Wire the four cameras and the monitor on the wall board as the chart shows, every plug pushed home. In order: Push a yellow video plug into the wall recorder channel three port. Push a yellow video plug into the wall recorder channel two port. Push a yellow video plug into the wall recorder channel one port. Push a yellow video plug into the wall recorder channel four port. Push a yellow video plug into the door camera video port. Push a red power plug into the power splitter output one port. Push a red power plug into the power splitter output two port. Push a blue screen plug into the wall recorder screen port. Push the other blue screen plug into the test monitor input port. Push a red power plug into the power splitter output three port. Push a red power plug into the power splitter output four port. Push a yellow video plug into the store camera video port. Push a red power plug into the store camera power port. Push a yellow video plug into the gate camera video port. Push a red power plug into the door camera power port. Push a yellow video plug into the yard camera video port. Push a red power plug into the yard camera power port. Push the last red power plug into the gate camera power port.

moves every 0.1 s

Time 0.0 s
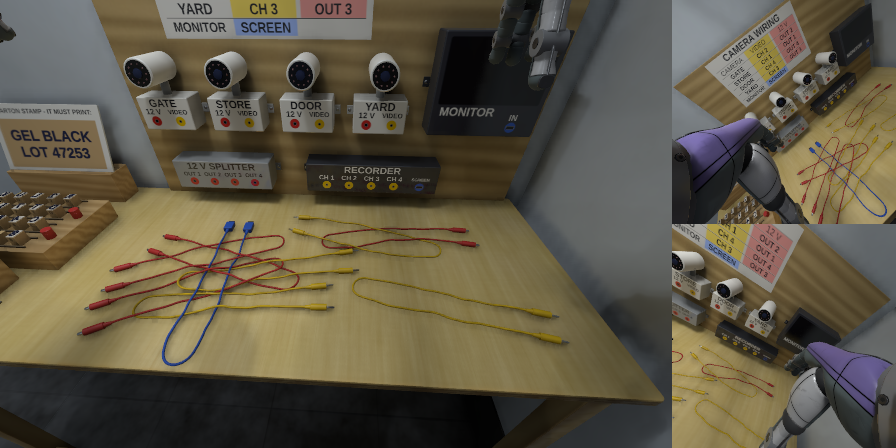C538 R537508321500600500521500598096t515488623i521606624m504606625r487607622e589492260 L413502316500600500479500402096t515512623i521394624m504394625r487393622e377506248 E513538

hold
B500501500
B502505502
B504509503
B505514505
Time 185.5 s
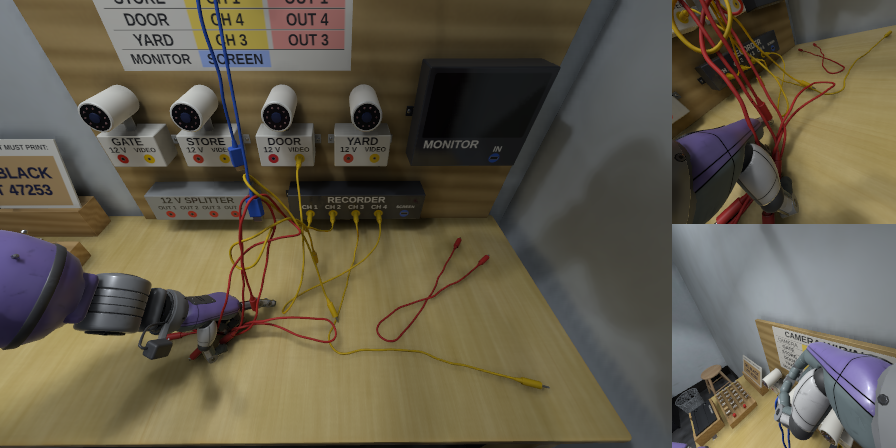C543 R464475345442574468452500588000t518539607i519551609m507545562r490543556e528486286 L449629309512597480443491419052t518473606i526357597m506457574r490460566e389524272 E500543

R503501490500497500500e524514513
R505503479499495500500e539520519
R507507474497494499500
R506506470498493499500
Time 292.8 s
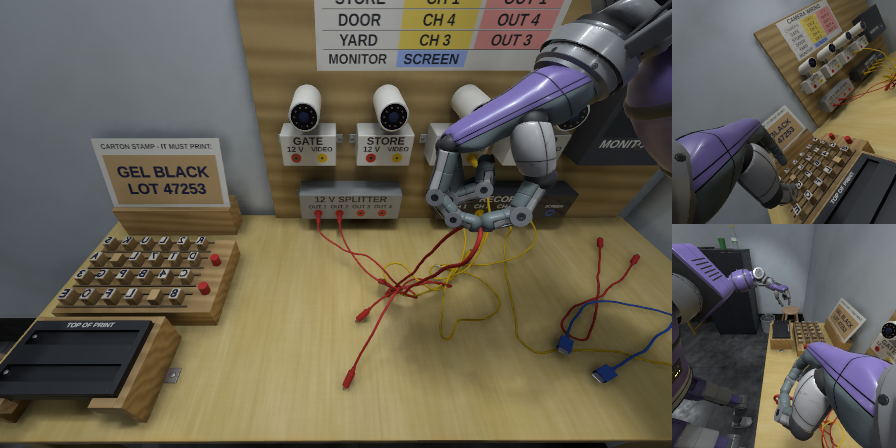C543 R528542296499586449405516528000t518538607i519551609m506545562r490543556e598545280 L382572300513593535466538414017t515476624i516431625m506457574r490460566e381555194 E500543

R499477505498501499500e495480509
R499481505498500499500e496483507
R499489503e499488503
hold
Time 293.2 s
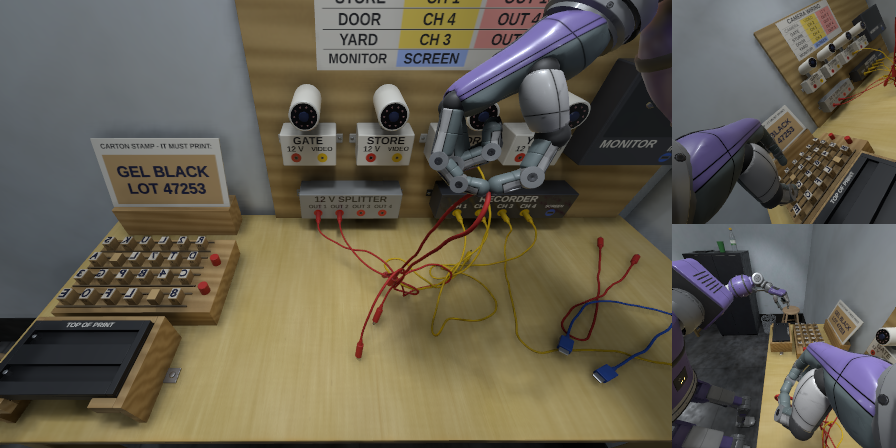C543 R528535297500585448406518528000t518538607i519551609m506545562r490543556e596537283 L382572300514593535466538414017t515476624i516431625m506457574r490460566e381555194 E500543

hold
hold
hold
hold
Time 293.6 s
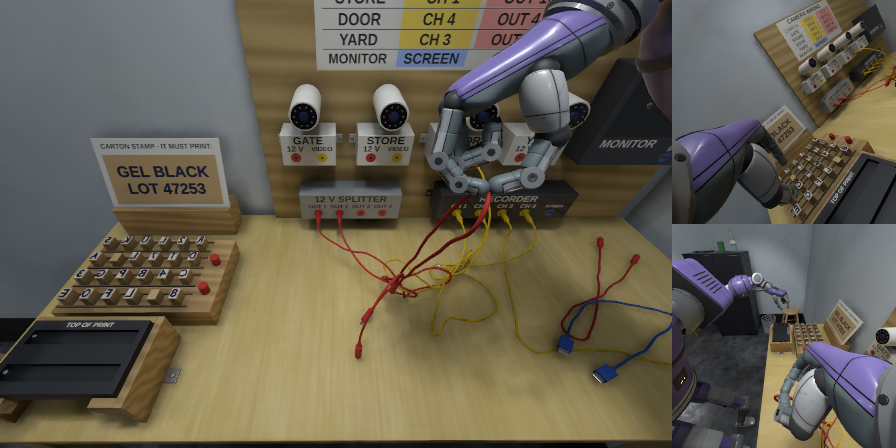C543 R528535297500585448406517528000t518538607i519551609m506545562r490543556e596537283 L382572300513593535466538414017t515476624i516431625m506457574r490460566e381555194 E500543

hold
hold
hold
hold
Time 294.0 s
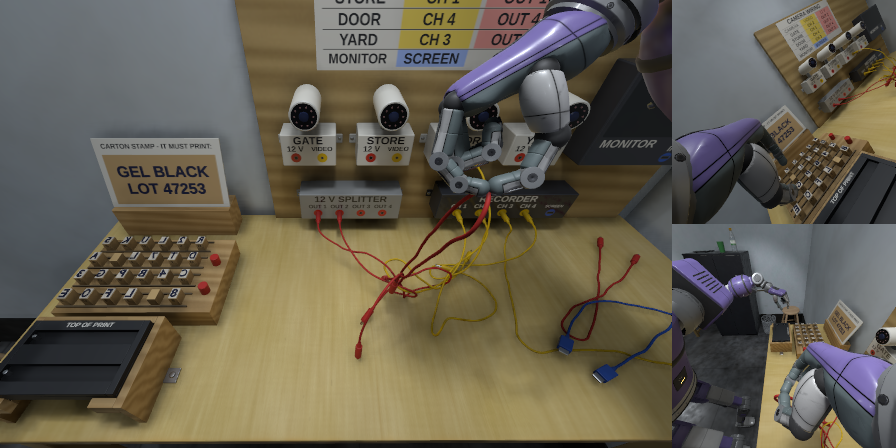C543 R528535297500585448406517528000t518538607i519551609m506545562r490543556e596537283 L382572300513593535466538414017t515476624i516431625m506457574r490460566e381555194 E500543

hold
hold
hold
hold
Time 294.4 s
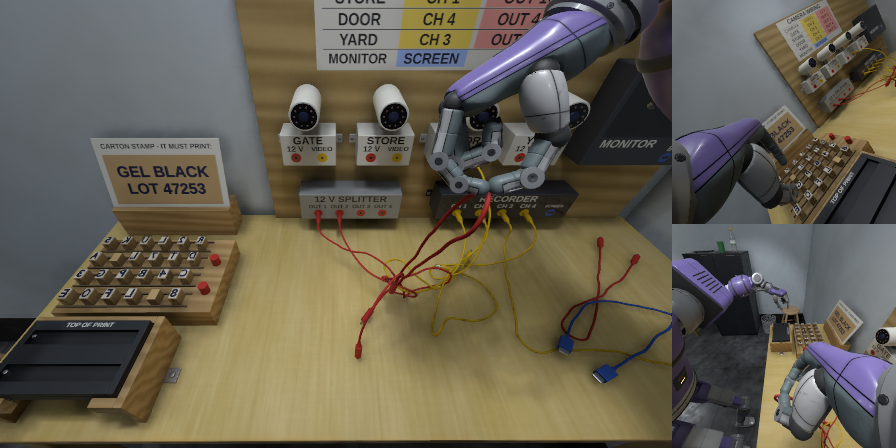C543 R528535297500585448406517528000t518538607i519551609m506545562r490543556e596537283 L382572300513593535466538414017t515476624i516431625m506457574r490460566e381555194 E500543

hold
hold
hold
hold
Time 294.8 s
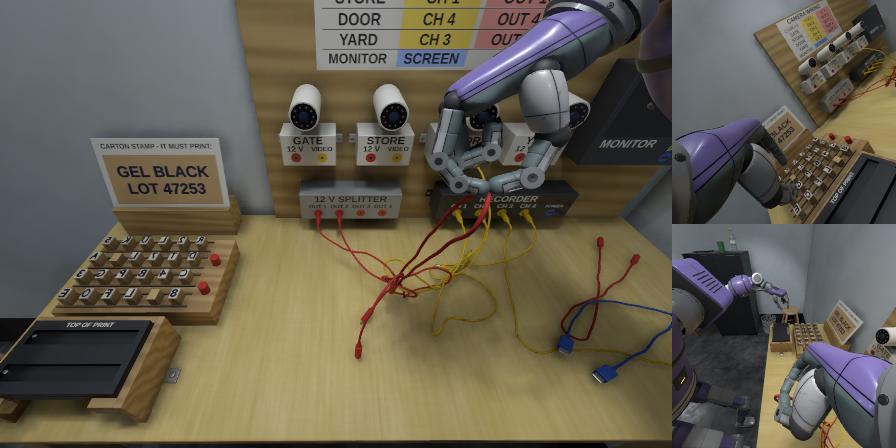C543 R528535297500585448406517528000t518538607i519551609m506545562r490543556e596537283 L382572300514593535466538414017t515476624i516431625m506457574r490460566e381555194 E500543

hold
hold
hold
hold
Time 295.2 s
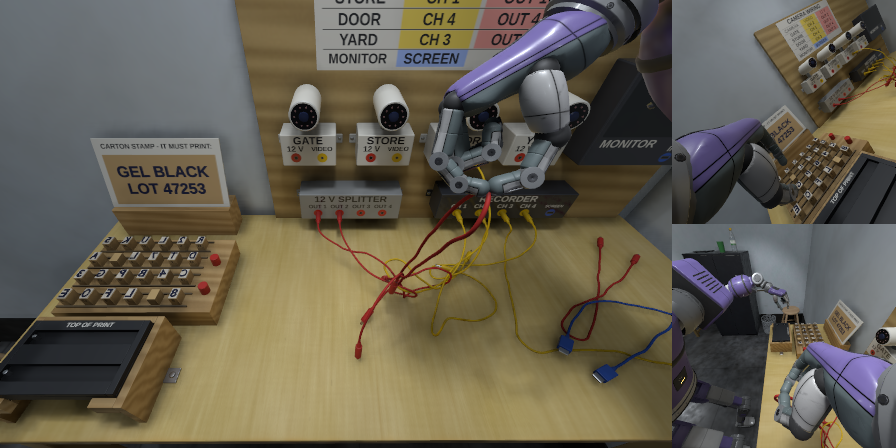C543 R528535297500585448406517528000t518538607i519551609m506545562r490543556e596537283 L382572300514593535466538414017t515476624i516431625m506457574r490460566e381555194 E500543

R499493502
R498487505499501500500e497488504
R497485506e499483502
R497484506
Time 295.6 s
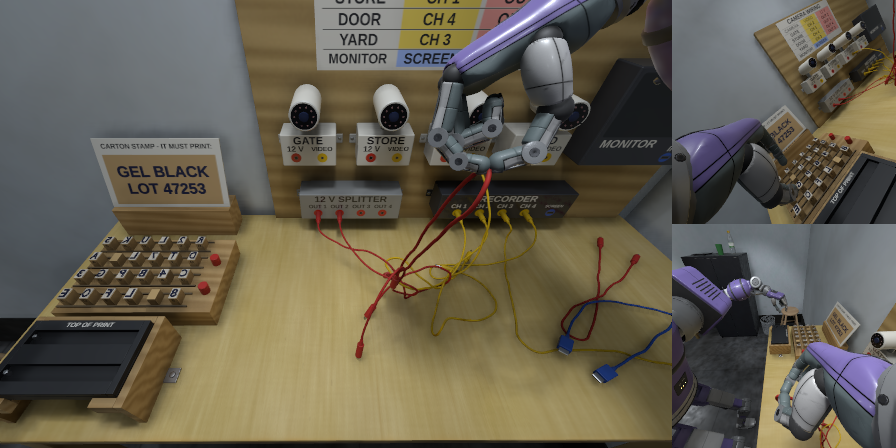C543 R527531299500585447406518529000t518538607i519551609m506545562r490543556e595533284 L382572300514593535466538414017t515476624i516431625m506457574r490460566e381555194 E500543

R497484505500501501500
R497485506499502501500
R497484506
R497484506
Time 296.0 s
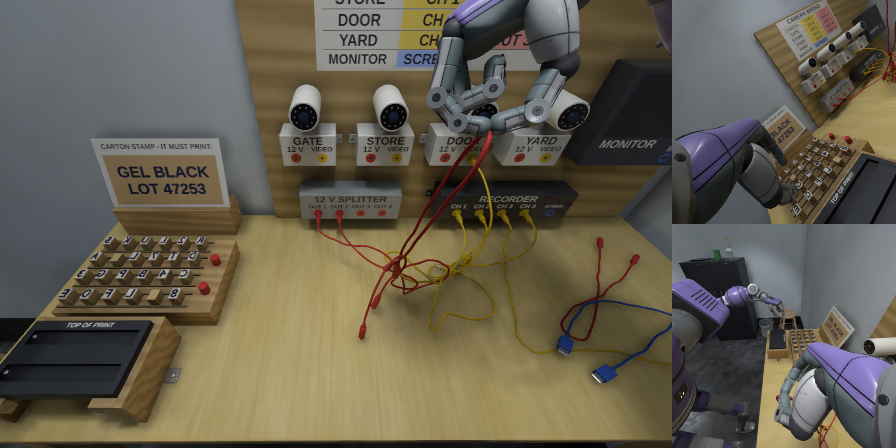C543 R525523302498584446406517530000t518538607i519551609m506545562r490543556e592529287 L382572300513593535466538414017t515476624i516431625m506457574r490460566e381555194 E500543

R497484505499501500500e495484503
R497484505e497481501
R497485505e495484502
R497487505500501500500e494489503
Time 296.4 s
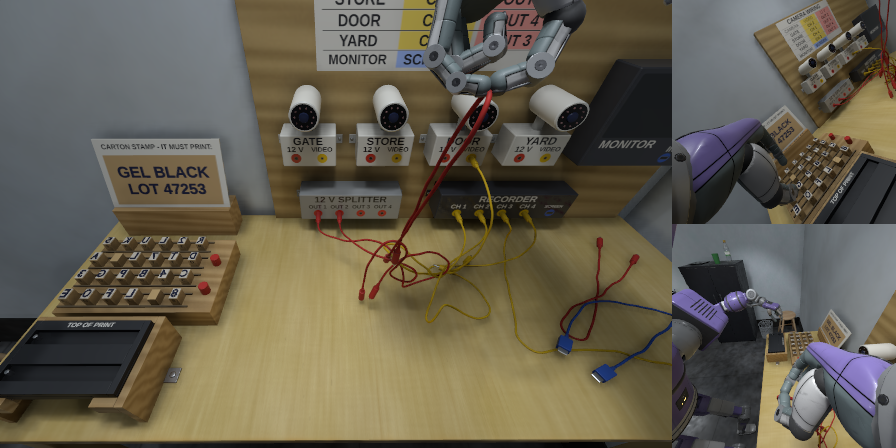C543 R524517304497584445407517531000t518538607i519551609m506545562r490543556e590523288 L382572300513593535466538414017t515476624i516431625m506457574r490460566e381555194 E500543

R498492503
R500497501
hold
hold
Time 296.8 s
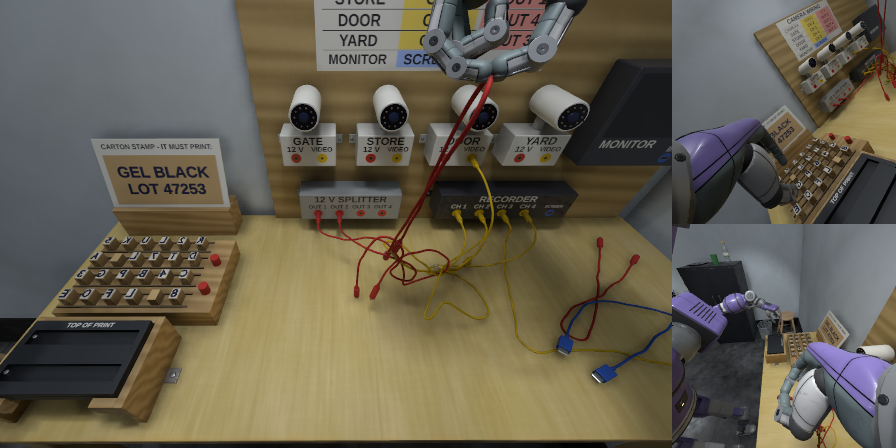C543 R524515305497584445407517532000t518538607i519551609m506545562r490543556e589521288 L382572300513593535466538414017t515476624i516431625m506457574r490460566e381555194 E500543

hold
hold
hold
hold
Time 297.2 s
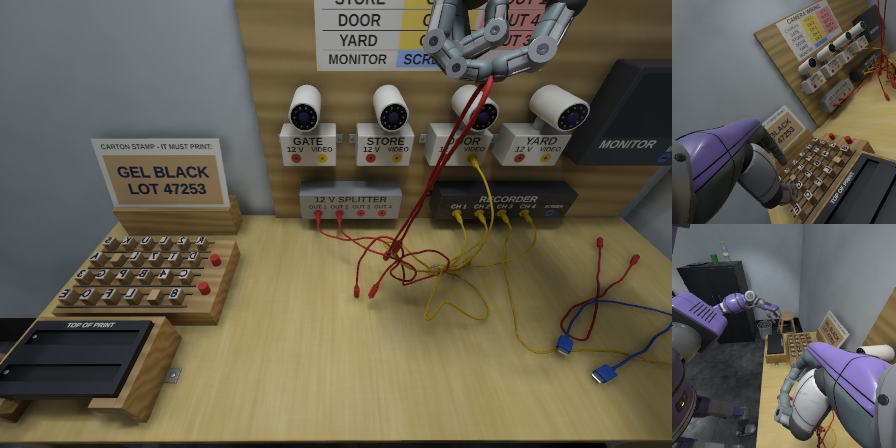C543 R524515305497584445407517532000t518538607i519551609m506545562r490543556e589521288 L382572300514593535466538414017t515476624i516431625m506457574r490460566e381555194 E500543

hold
hold
hold
hold
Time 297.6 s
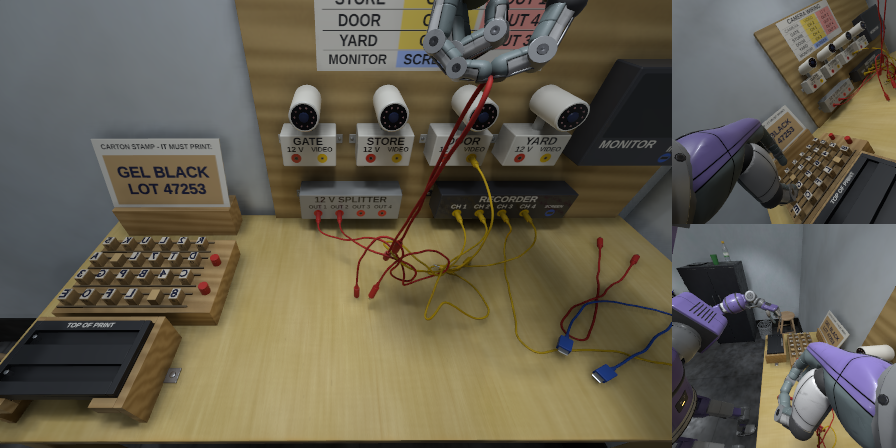C543 R524515305497584445407517532000t518538607i519551609m506545562r490543556e589521288 L382572300513593535466538414017t515476624i516431625m506457574r490460566e381555194 E500543

hold
hold
R500510498501501500500
R499521497503502499500
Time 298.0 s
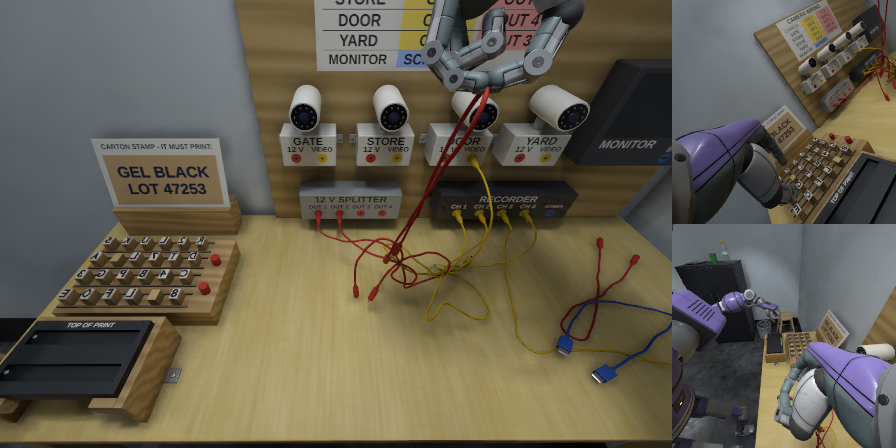C543 R524517304497584446407517533000t518538607i519551609m506545562r490543556e590522288 L382572300514593535466538414017t515476624i516431625m506457574r490460566e381555194 E500543

R499527497504503498500
R499530496505503498500
R499532496505503498500
R499531496505504498500
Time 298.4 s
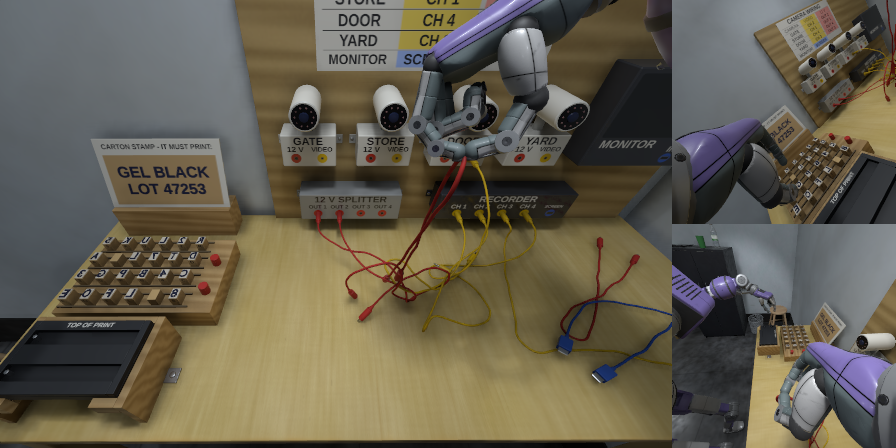C543 R523532303497588453409518538000t518538607i519551609m506545562r490543556e595529284 L382572300514593535466538414017t515476624i516431625m506457574r490460566e381555194 E500543

R499530497505504498500t501513492i503487490e514511488
R498530499505503498500t501511493i503488491
R498529503505503498500t501507496i502492494
R498527506505503497500i502492495
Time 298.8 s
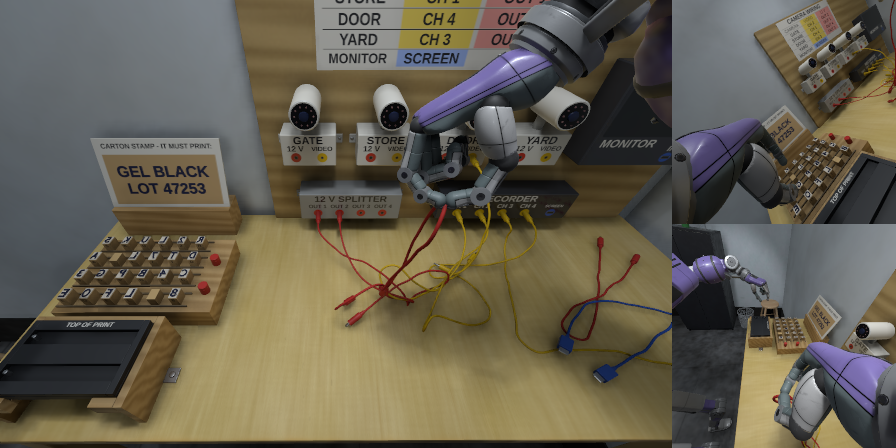C543 R522544303498591460412517544000t518538607i519551609m506545562r490543556e600533280 L382572300514593535466538414017t515476624i516431625m506457574r490460566e381555194 E500543

R497525510505502497500
R496522513505502497500
R496520515505502498500
R497519516505502498500
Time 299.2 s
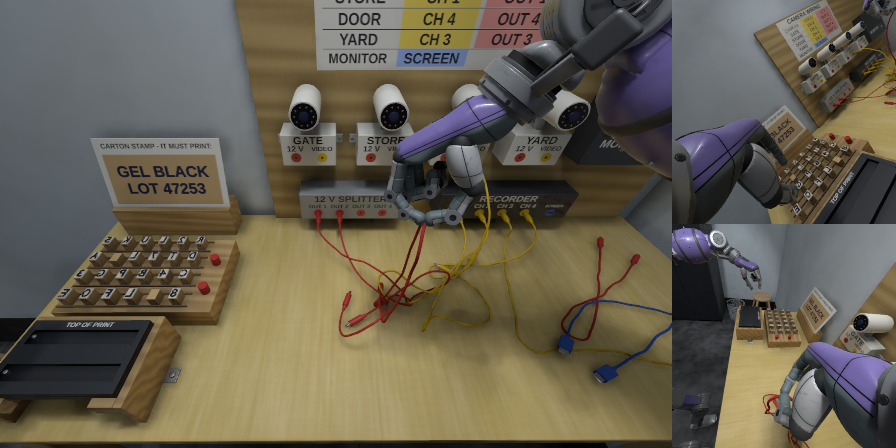C543 R521554309500594466414517548000t518538607i519551609m506545562r490543556e599537280 L382572300513593535466538414017t515476624i516431625m506457574r490460566e381555194 E500543

R497516515504502498500
R497514513504501498500
R499508508
R500502502501500499500
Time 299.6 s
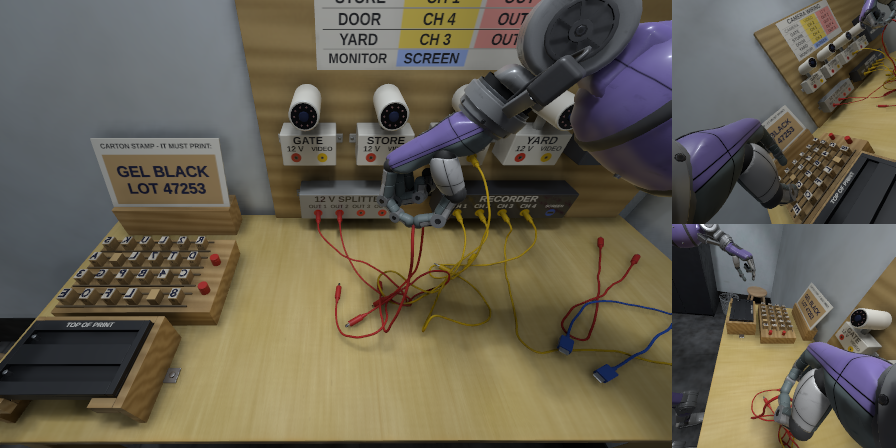C543 R520559314502595470415517550000t518538607i519551609m506545562r490543556e598539281 L382572300513593535466538414017t515476624i516431625m506457574r490460566e381555194 E500543

hold
hold
hold
hold
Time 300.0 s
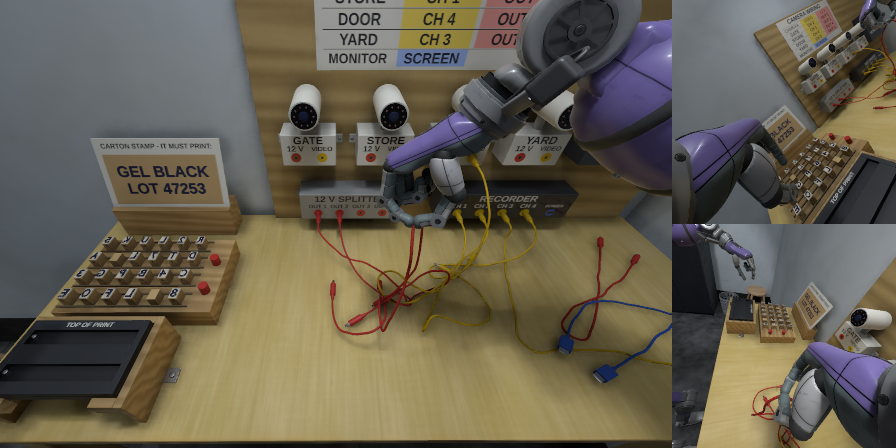C543 R520559314503596471415518550000t518538607i519551609m506545562r490543556e598539282 L382572300513593535466538414017t515476624i516431625m506457574r490460566e381555194 E500543

R501489501
R503477501
R504467502
R504462502e496479505
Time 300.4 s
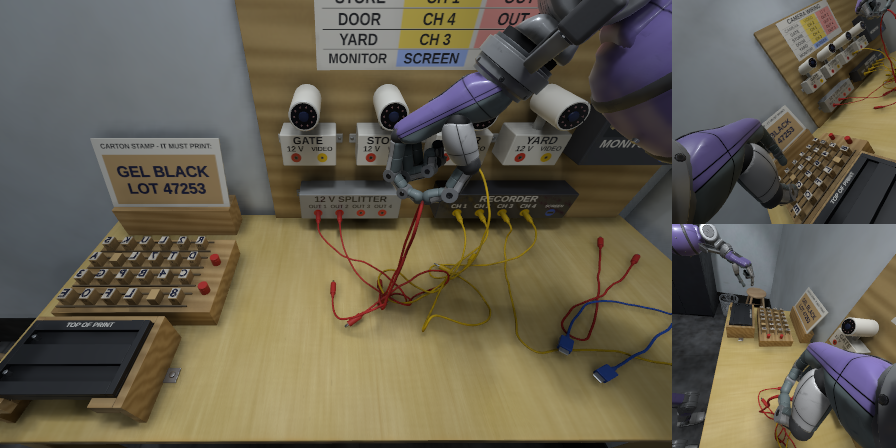C543 R521548315502596471415517550000t518538607i519551609m506545562r490543556e596535283 L382572300513593535466538414017t515476624i516431625m506457574r490460566e381555194 E500543

R504460501
R503459500
R502459498
R501459497t501508496i502492494
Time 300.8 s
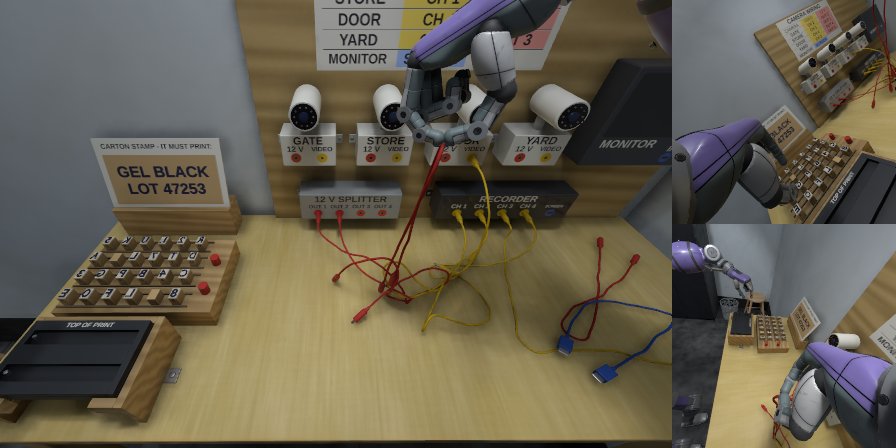C543 R523530314502596471415518550000t518538607i519551609m506545562r490543556e593525286 L382572300513593535466538414017t515476624i516431625m506457574r490460566e381555194 E500543

R500459496t501510495i502490493
R500460496t501511494i502489492
R500468497t501512493i503488491e492478501
R499476498t502513492i503487490e496480498
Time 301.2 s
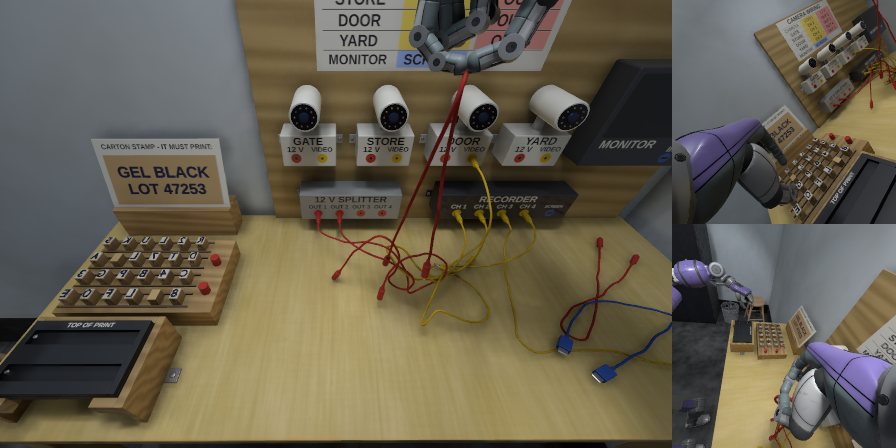C543 R523515313502596471415517550000t518538607i519551609m506545562r490543556e589516288 L382572300513593535466538414017t515476624i516431625m506457574r490460566e381555194 E500543

R500488499t502515491i503486489e499487497
Rt502515491e500497499
hold
hold
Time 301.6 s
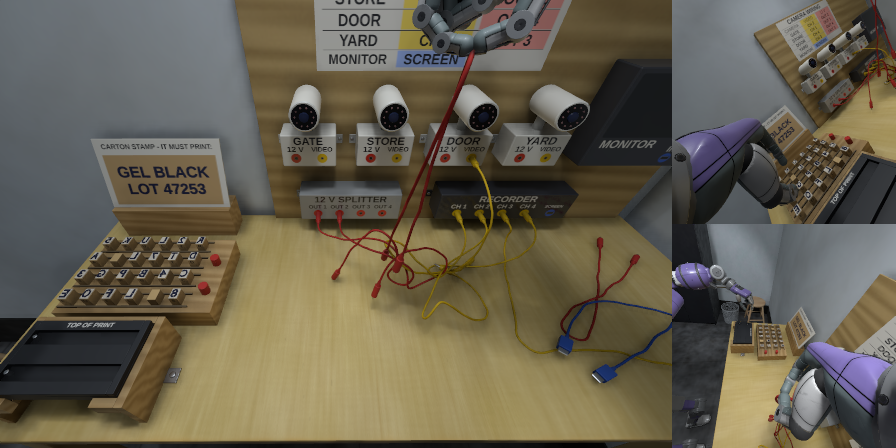C543 R523513313502596471415518550000t518538607i519551609m506545562r490543556e588512287 L382572300513593535466538414017t515476624i516431625m506457574r490460566e381555194 E500543

hold
hold
hold
hold
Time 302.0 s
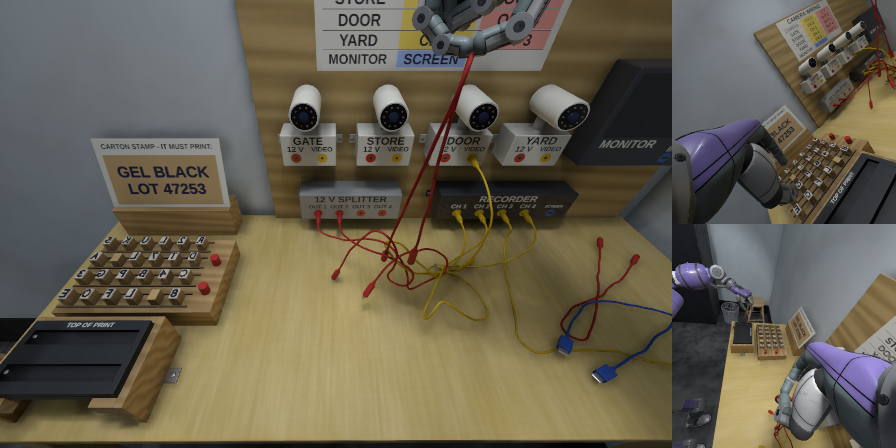C543 R523513313502596471415518550000t518538607i519551609m506545562r490543556e589512287 L382572300513593535466538414017t515476624i516431625m506457574r490460566e381555194 E500543

hold
hold
hold
hold
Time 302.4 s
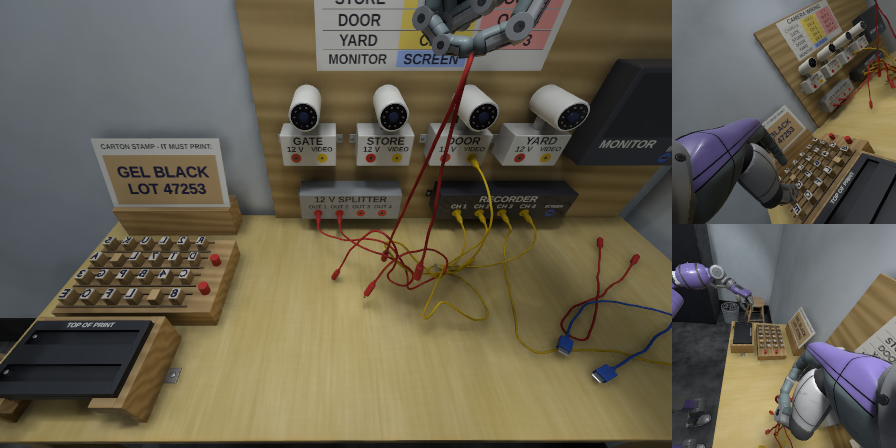C543 R523513313502596471415518550000t518538607i519551609m506545562r490543556e589512287 L382572300514593535466538414017t515476624i516431625m506457574r490460566e381555194 E500543

hold
hold
hold
hold
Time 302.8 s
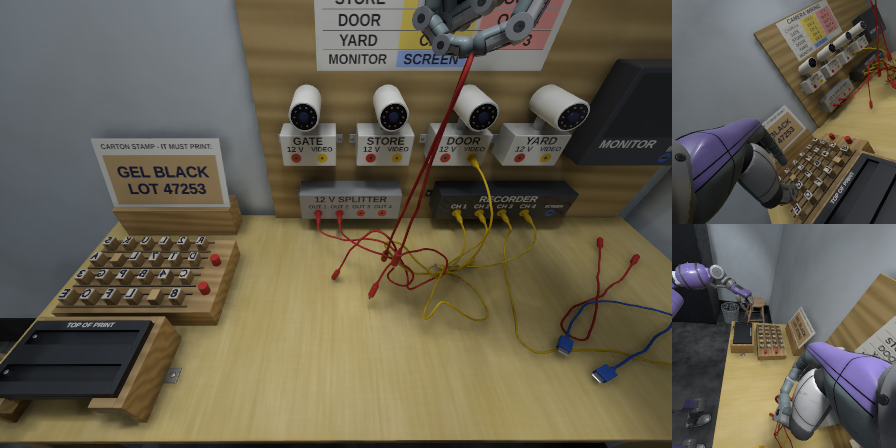C543 R523513313502596471415518550000t518538607i519551609m506545562r490543556e589512287 L382572300514593535466538414017t515476624i516431625m506457574r490460566e381555194 E500543

hold
hold
hold
hold
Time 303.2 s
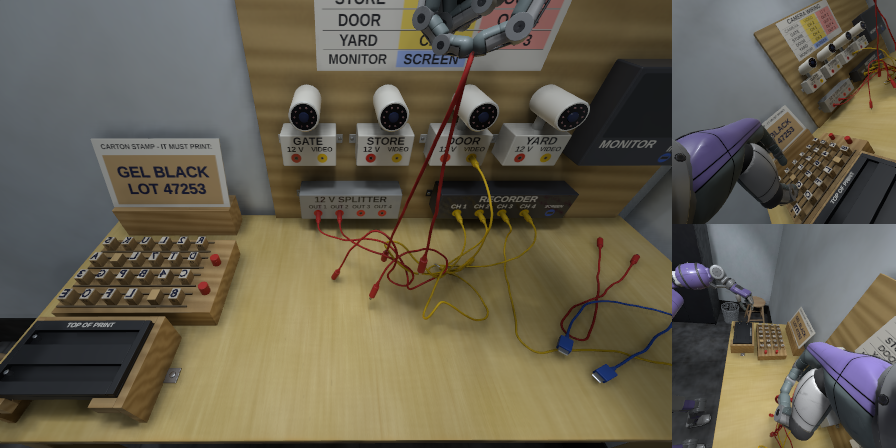C543 R523513313502596471415518550000t518538607i519551609m506545562r490543556e589512287 L382572300514593535466538414017t515476624i516431625m506457574r490460566e381555194 E500543

hold
hold
hold
hold
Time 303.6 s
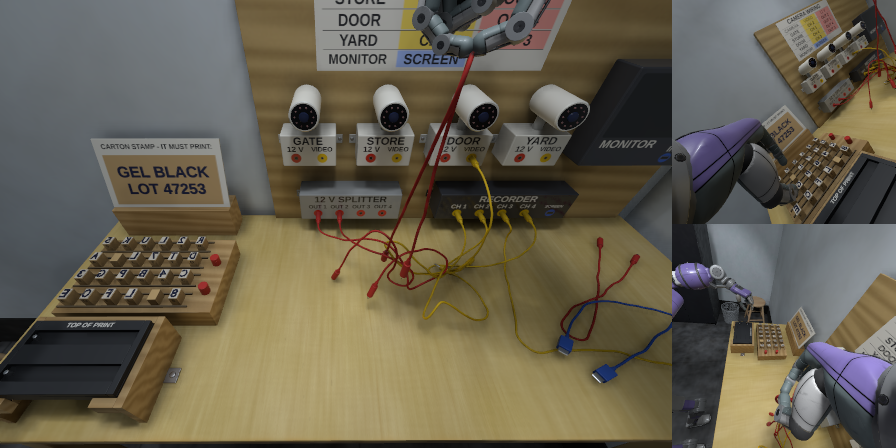C543 R523513313502596471415518550000t518538607i519551609m506545562r490543556e588512287 L382572300514593535466538414017t515476624i516431625m506457574r490460566e381555194 E500543

hold
hold
hold
hold
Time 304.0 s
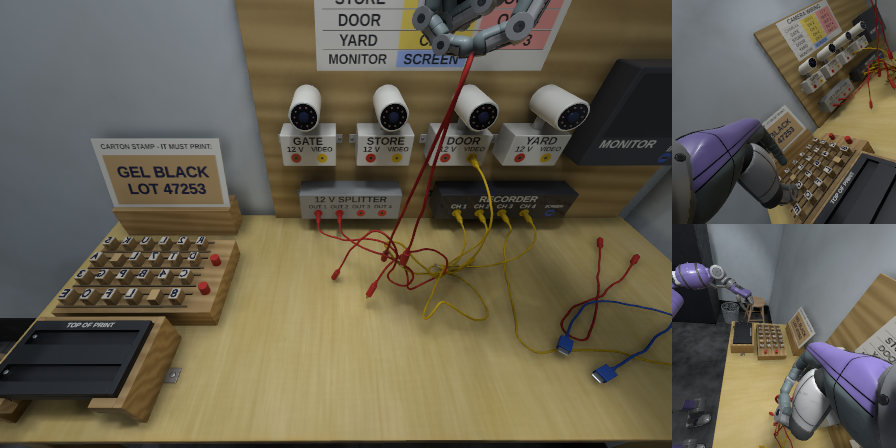C543 R523513313502596471415518550000t518538607i519551609m506545562r490543556e588512287 L382572300513593535466538414017t515476624i516431625m506457574r490460566e381555194 E500543

hold
hold
hold
hold
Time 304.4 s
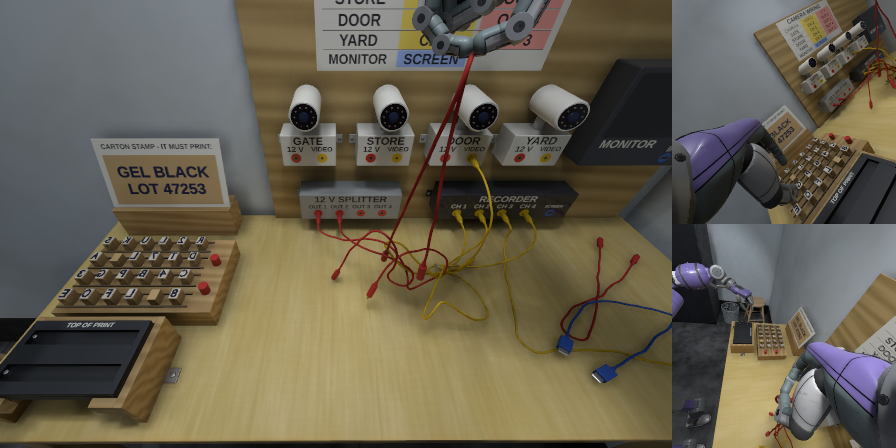C543 R523513313502596471415518550000t518538607i519551609m506545562r490543556e588512287 L382572300514593535466538414017t515476624i516431625m506457574r490460566e381555194 E500543

hold
hold
hold
hold
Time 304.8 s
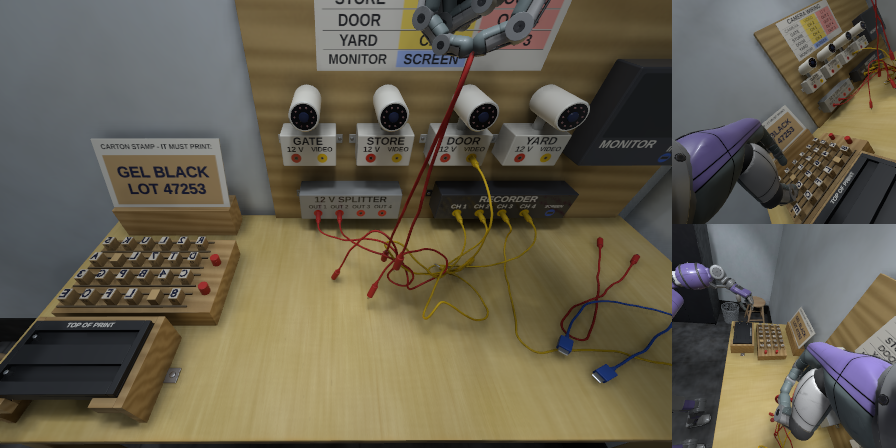C543 R523513313502596471415518550000t518538607i519551609m506545562r490543556e588512287 L382572300513593535466538414017t515476624i516431625m506457574r490460566e381555194 E500543

hold
hold
hold
hold
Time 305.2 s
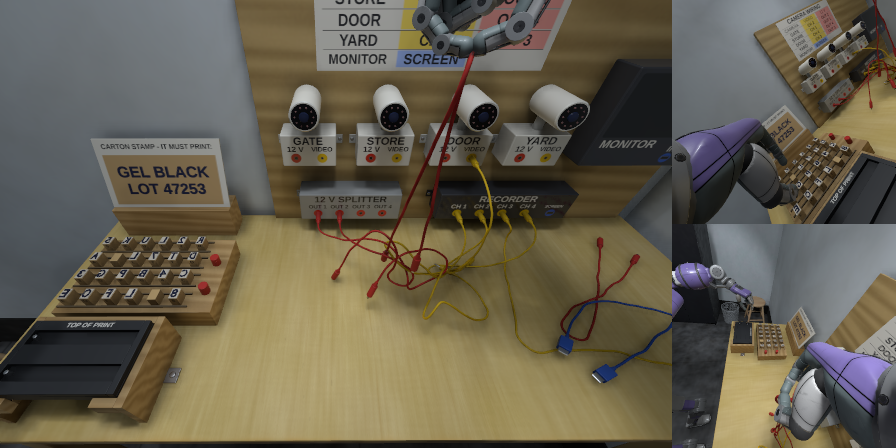C543 R523513313502596471415518550000t518538607i519551609m506545562r490543556e588512287 L382572300514593535466538414017t515476624i516431625m506457574r490460566e381555194 E500543

hold
hold
hold
hold
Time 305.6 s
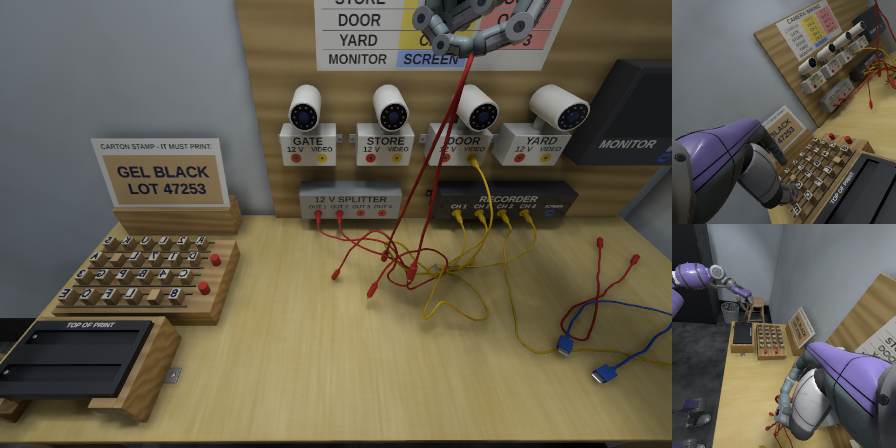C543 R523513313502596471415518550000t518538607i519551609m506545562r490543556e588512287 L382572300513593535466538414017t515476624i516431625m506457574r490460566e381555194 E500543

hold
hold
hold
hold
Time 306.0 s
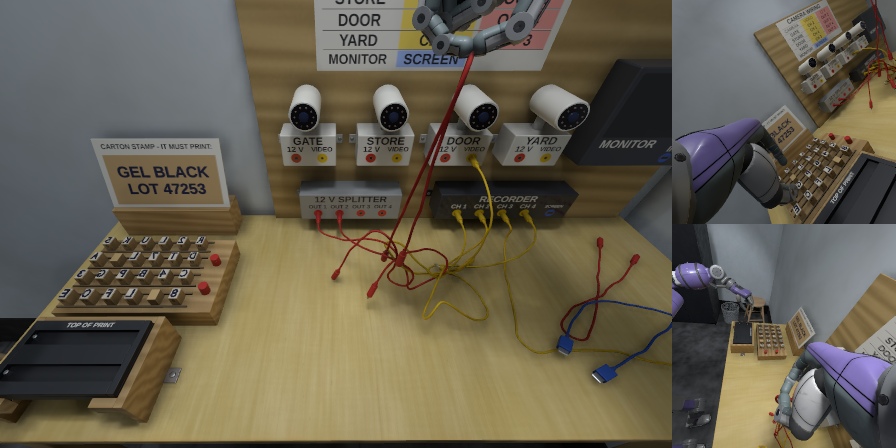C543 R523513313502596471415518550000t518538607i519551609m506545562r490543556e588512287 L382572300514593535466538414017t515476624i516431625m506457574r490460566e381555194 E500543

hold
hold
hold
hold
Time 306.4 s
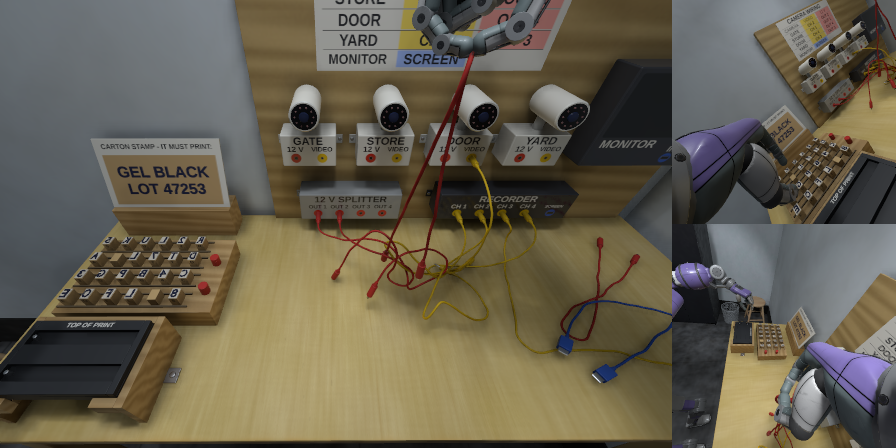C543 R523513313502596471415518550000t518538607i519551609m506545562r490543556e588512287 L382572300513593535466538414017t515476624i516431625m506457574r490460566e381555194 E500543

hold
hold
hold
hold
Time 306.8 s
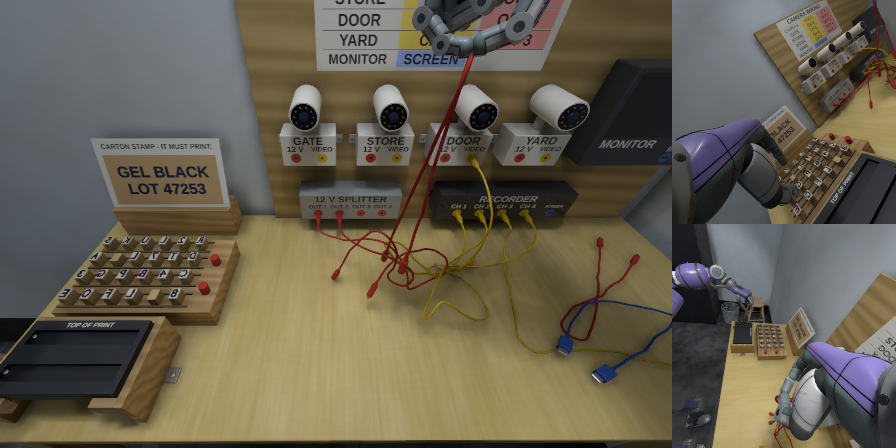C543 R523513313502596471415518550000t518538607i519551609m506545562r490543556e588512287 L382572300514593535466538414017t515476624i516431625m506457574r490460566e381555194 E500543

hold
hold
hold
hold
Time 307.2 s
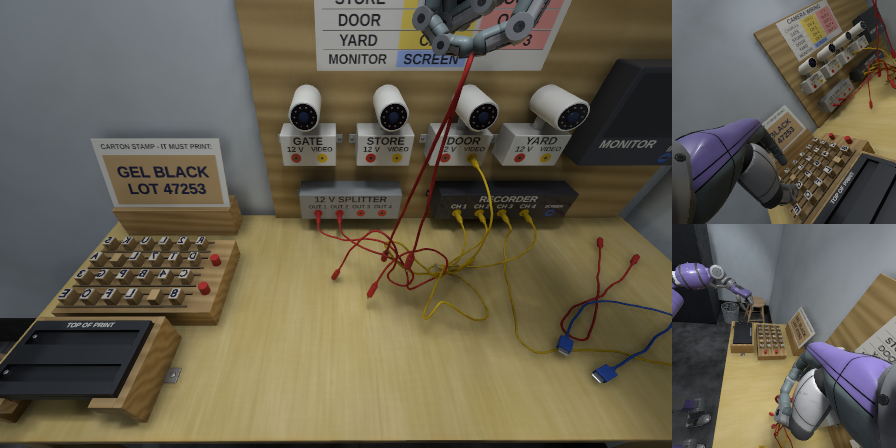C543 R523513313502596471415518550000t518538607i519551609m506545562r490543556e588512287 L382572300514593535466538414017t515476624i516431625m506457574r490460566e381555194 E500543

hold
hold
hold
hold
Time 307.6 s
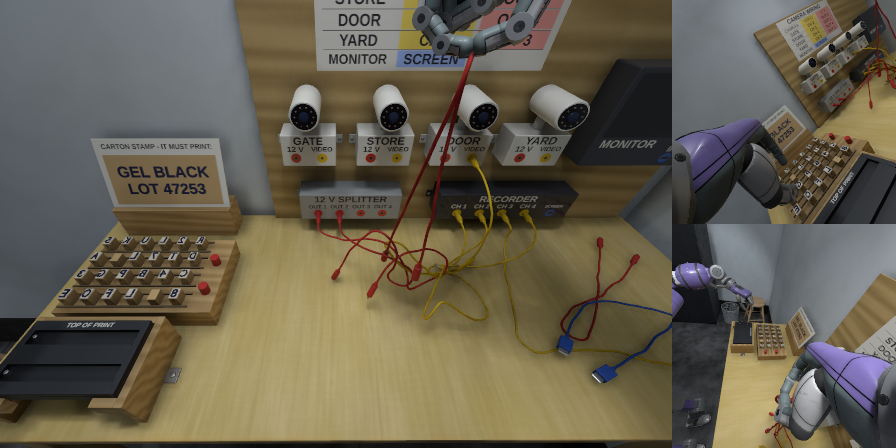C543 R523513313502596471415518550000t518538607i519551609m506545562r490543556e588512287 L382572300513593535466538414017t515476624i516431625m506457574r490460566e381555194 E500543

hold
hold
hold
hold
